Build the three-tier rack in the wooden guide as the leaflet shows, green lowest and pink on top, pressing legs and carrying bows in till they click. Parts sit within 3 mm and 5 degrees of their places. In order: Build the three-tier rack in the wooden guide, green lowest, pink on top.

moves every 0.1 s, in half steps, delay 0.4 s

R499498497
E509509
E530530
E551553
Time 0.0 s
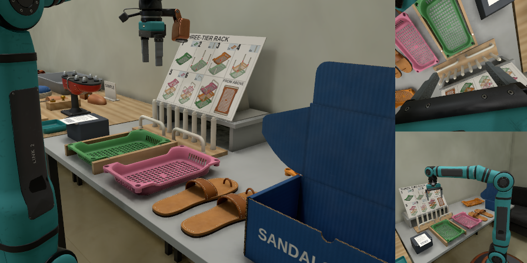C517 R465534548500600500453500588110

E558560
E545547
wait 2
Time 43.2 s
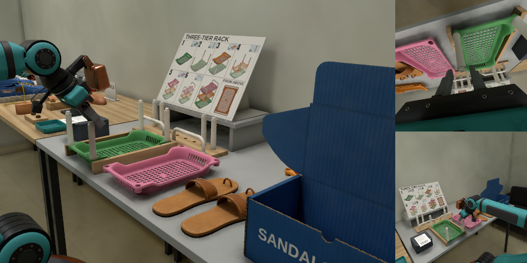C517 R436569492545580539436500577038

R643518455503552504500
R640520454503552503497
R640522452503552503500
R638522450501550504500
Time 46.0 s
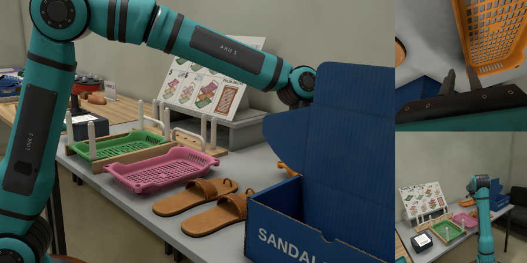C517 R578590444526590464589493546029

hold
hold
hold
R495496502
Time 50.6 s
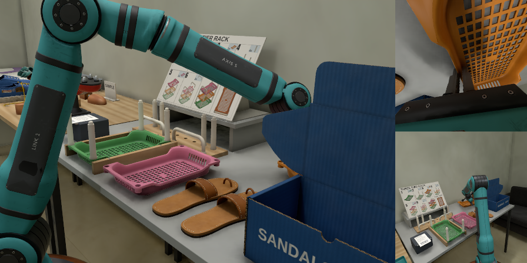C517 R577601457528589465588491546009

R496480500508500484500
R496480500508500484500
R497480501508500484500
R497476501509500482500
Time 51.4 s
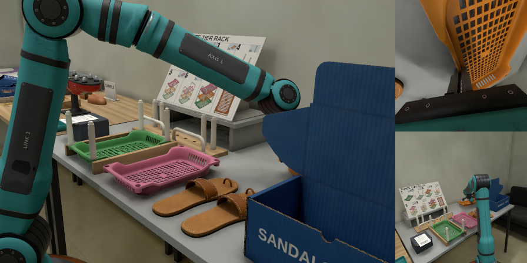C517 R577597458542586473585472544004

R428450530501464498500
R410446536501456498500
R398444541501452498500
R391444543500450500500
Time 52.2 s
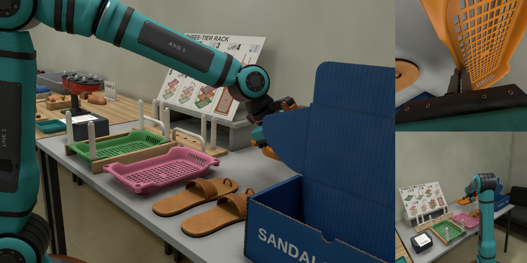C517 R562585464554583490568463563004

R375446551503450501500
R372446553500450500500
R371448554500448500500
R370450554500448500500
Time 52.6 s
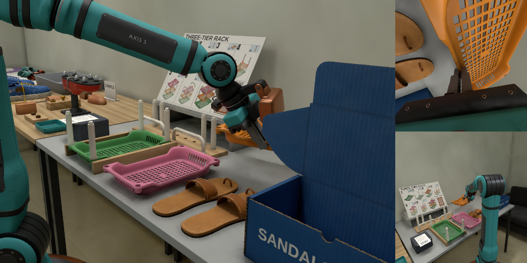C517 R543576471555583505547464580004

R369454554502448501500
R370458557502450502500
R369462557502450502500
R368468560500450502500
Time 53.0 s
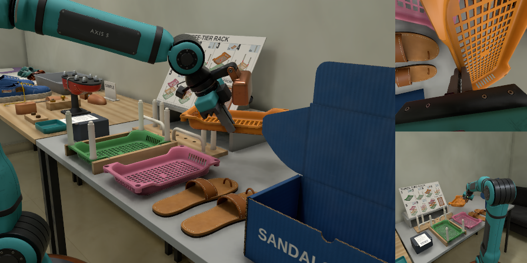C517 R523567480551583521523464590004

R365472561502448502500
R366478563502448502500
R368486563502448502500
R371492563501448502500
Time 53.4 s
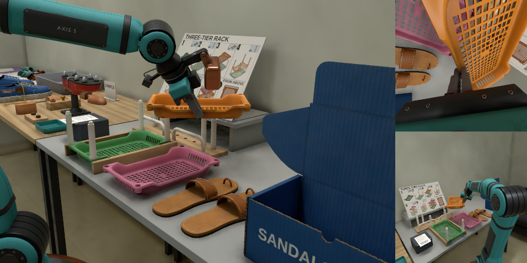C517 R502561489543583534496464593004

R377498561501450503500
R389502555502454501500
R403508549502458501500
R423512538502466501500
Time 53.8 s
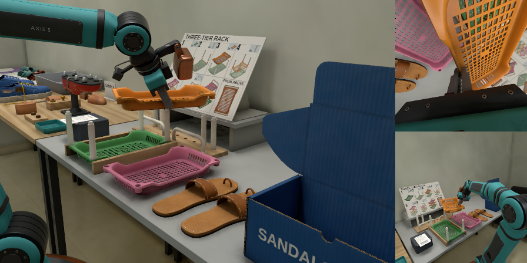C517 R480557499531584545470464588004

R443518526501474503500
R466530514500484503500
R484540507
R495544503
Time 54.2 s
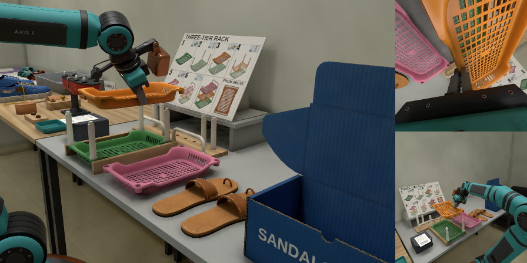C517 R461557509519584552447464577004

R499542502
R500528500
hold
hold
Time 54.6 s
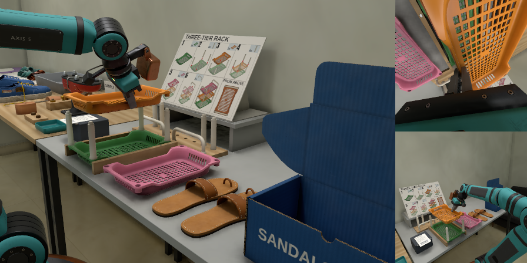C517 R454562512512584554439464570004

R498500499
hold
hold
hold
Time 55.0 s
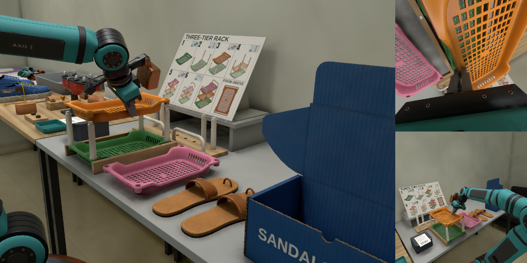C517 R454568512511584554439463570004

hold
hold
hold
R501500498
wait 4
R499500502502500501500
R499502502
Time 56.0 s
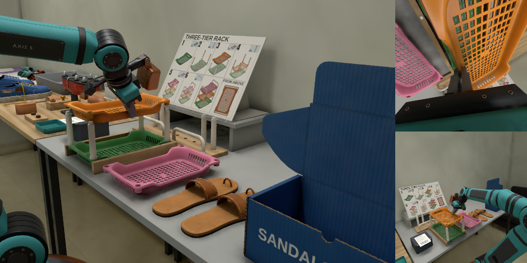C517 R454568512511584554439463570004

R499506502
R499510502
R499512502
R500512500
R500512500
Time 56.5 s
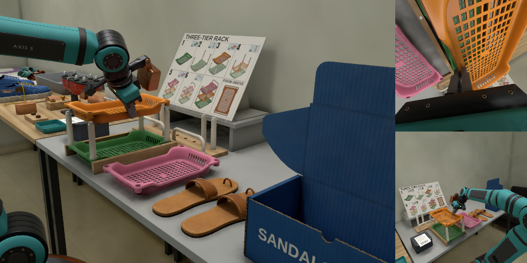C517 R454568512511584554439463570004

R498512499
R498512499
R498512499
hold
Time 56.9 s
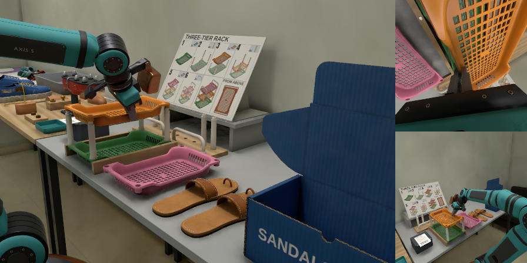C517 R454571513511583554439463570004

hold
R500498500
hold
hold
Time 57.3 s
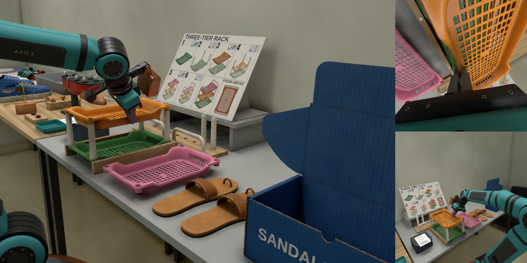C517 R454572513511583554439463570004

hold
hold
hold
R500498500500500500522
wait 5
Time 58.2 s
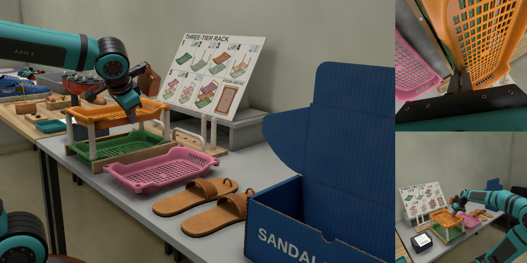C517 R454572513511583554439463570014

R502486494
R506470490
R510452485
R515442486
R517442499500500497500
R517450520500500494500
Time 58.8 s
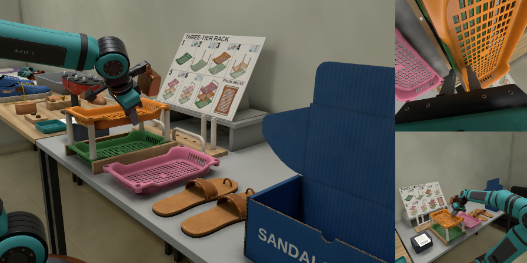C517 R454571512511583554439463570026

R517460550498500490500
R518466577495500488500
R519472599493500483500
R519476616492500482500
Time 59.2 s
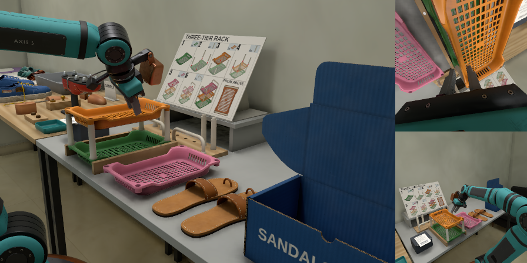C517 R457563511511583554439463570026

R518482626493502481500
R517488634493502481503
R516496638495502479500
R515502639493500478500
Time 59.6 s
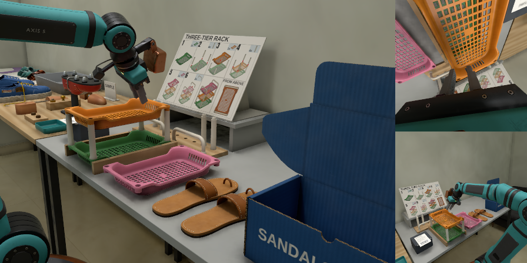C517 R460557523518584551436470571026

R514512637495500479500
R513520635495500479500
R513532631495500482500
R512540624495500482500
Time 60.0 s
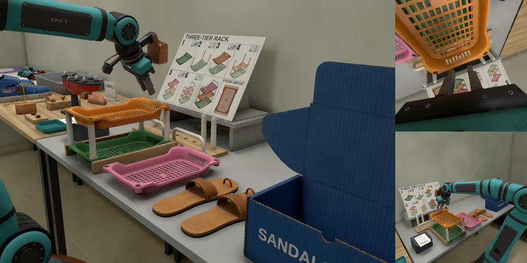C517 R463556545528584547434481573029

R511546610495500485500
R510546593497500486500
R507542569498500490500
R505534548498500493500
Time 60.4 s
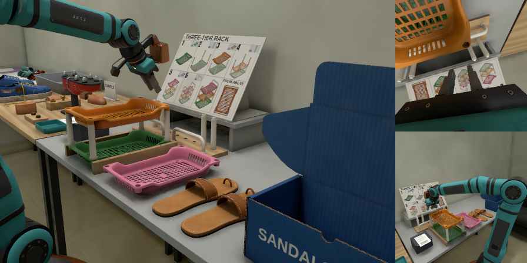C517 R466560567537582543433492574029

R501518525
R501508511500500497500
hold
R500498497
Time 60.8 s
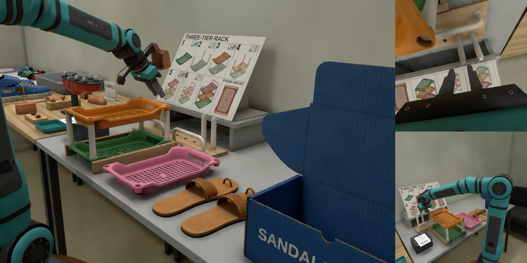C517 R468568582543580541433499574029

hold
hold
hold
hold
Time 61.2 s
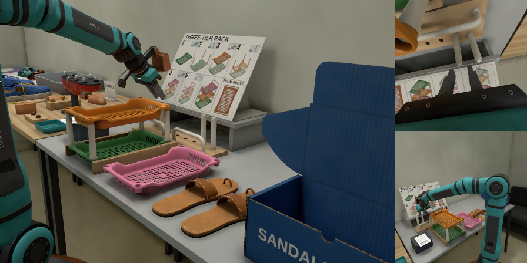C517 R468570585545580541433500574029

hold
R498496496
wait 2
R503516500
R506534503
R509550505
R510554507
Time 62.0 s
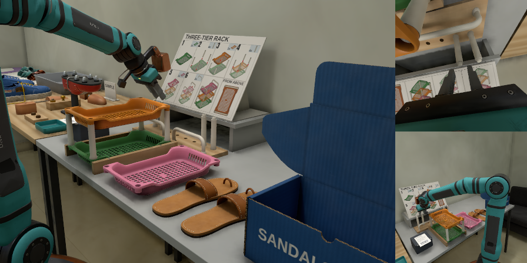C517 R468569585544580541433500574029

R509550505
R507542504
R504526501
hold
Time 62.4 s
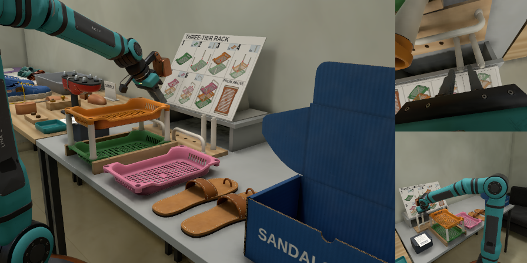C517 R469575585544580541433500574029

hold
R499498499
R499498499500500500471
hold
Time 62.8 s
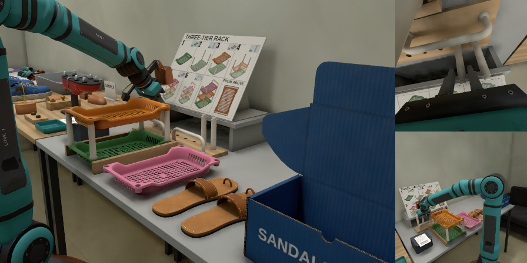C517 R470582586545580541433500574029

hold
hold
hold
hold
R499490499
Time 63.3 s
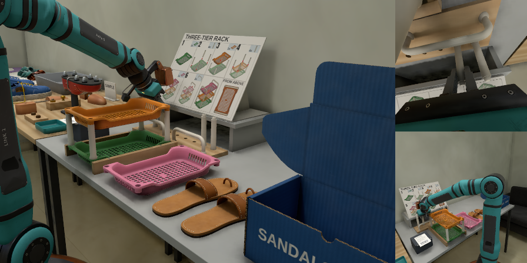C517 R470582586544580541433500574016

R499482499
R499470499
R498462496
R491446492500498500500
R481428488500494500500
R465414479500490500500
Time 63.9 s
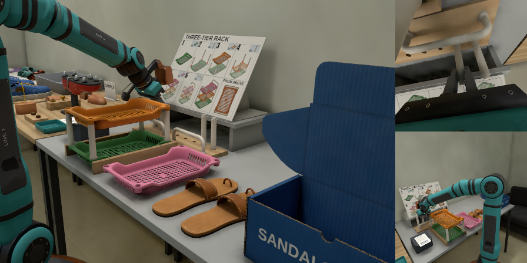C517 R470581586544580540433500574016

R451408471500486500500
R434414459500482500500
R421422449501478501500
R408432438501476501500
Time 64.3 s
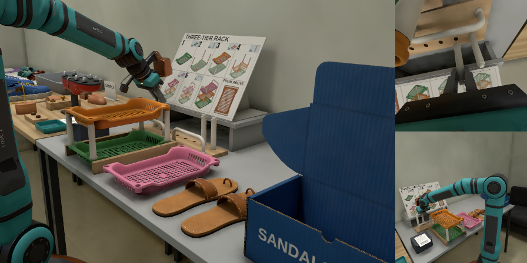C517 R468572586544580541431500573016

R399442429501476501500
R394452422500476500500
R392458417500476500500
R392464413500474500500
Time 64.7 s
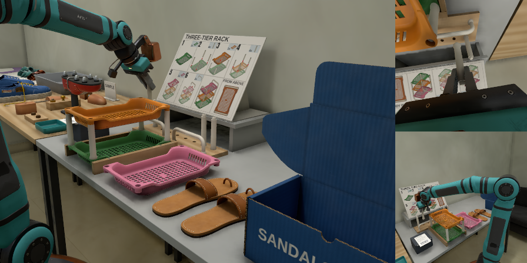C517 R458558579539580546424500565016

R393466408499474503500
R397470402499474503500
R400472398499476503500
R406476394500476500500
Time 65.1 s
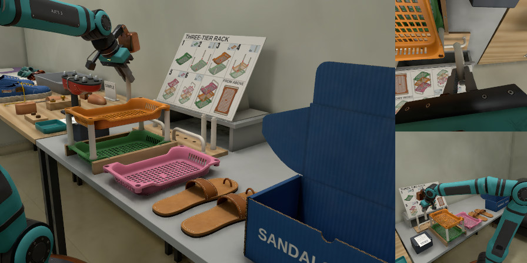C517 R441550567533579551416500554016

R411478389500476500500
R420482389498476501500
R428486391499478503500
R440492398499480503500
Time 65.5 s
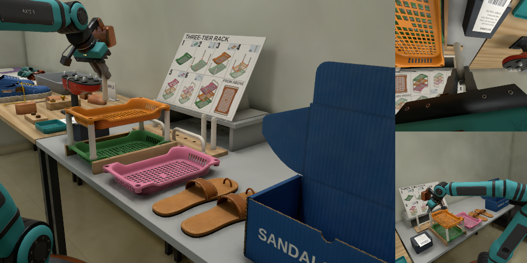C517 R424546551525580555409500542016

R449496409499484503500
R463498432498488501500
R477500452498492501500
R487500474
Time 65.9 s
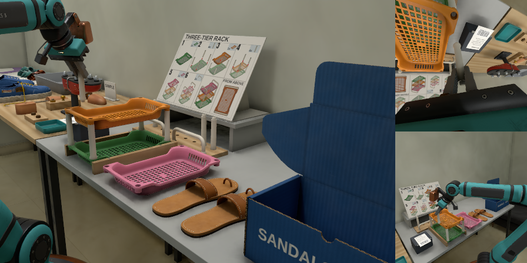C517 R411543532518580558404500530016

hold
hold
hold
hold
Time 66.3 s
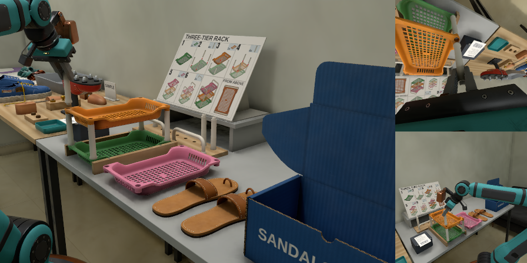C517 R405542521513580559403499523016

hold
hold
hold
hold
R499502506
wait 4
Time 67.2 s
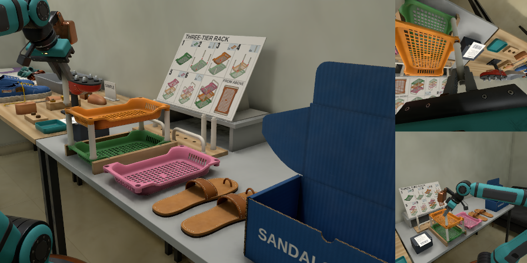C517 R405542520513580559403499523016

R497500505
R497504505
R497508505
R499514502
R499516502
R499518502
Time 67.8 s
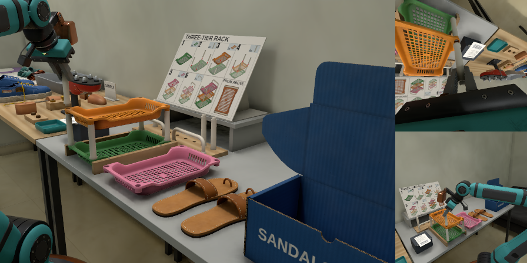C517 R405543520513580559403499523016

R500520502
R501520504
R501518504
R501518504500500498500
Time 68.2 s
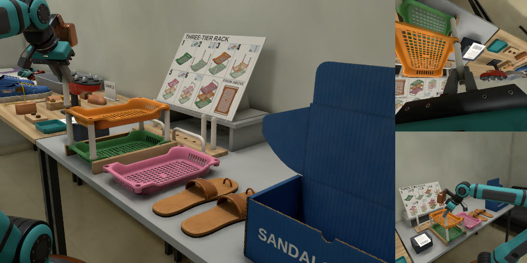C517 R405545521513580559403499523016

hold
hold
R501508504
R498502502
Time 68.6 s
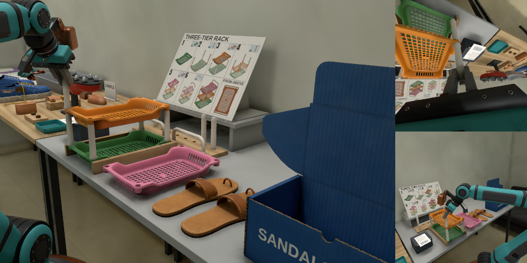C517 R405547521513580559403499522016

R498500500
hold
hold
R498500502
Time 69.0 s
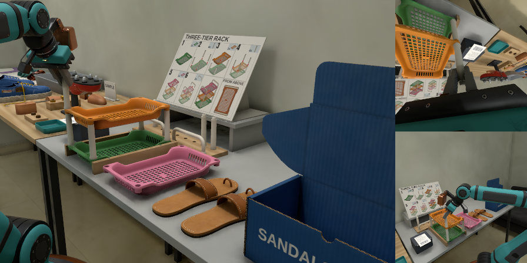C517 R405547521513579559403500522016

hold
hold
R498500502500500500522
hold
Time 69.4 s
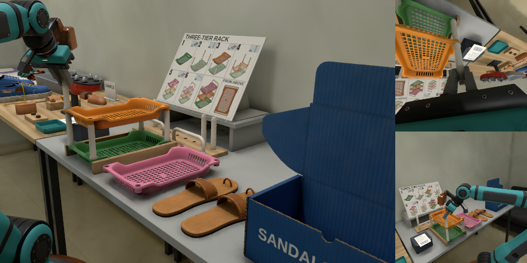C517 R404547520513580559403500522016

hold
hold
hold
hold
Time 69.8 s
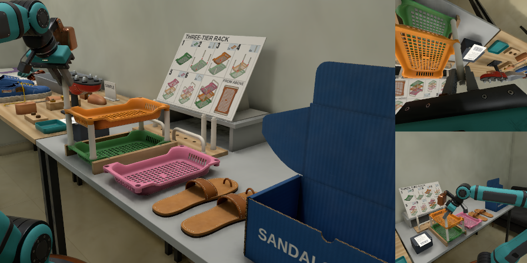C517 R404547520514580559403500522030

R500486498
R500474500
R504470516500502500500
R511478540500504500500
R528488569500506500500
R548494589500508500500
